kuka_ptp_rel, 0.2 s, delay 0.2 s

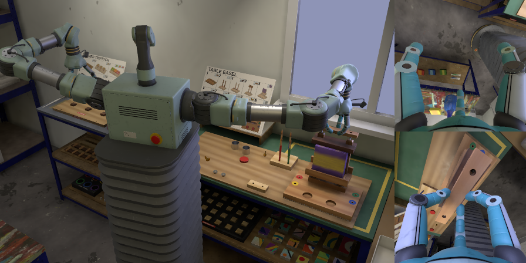R joints 96 90 -85 77 -138 126 -43, 331 -677 329, 0 -1 -100, -97 24 0, 29, tips 0 -29 147, 15 10 145, -17 10 145. L joints 37 113 -18 125 -102 118 -75, 243 459 441, 0 0 -100, 48 -88 0, 142, tips 0 82 147, 71 -41 147, -71 -41 147. Torso joints 465. Base. Camera -1136 -600 1131, 81 29 -50, 32 -95 -3

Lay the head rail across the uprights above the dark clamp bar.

R: PTP_REL {A1 -0.92, A2 0.16, A3 -0.55, A4 0.27, A5 1.68, A6 -2.22, A7 1.49}
R: GRIP(13.9)
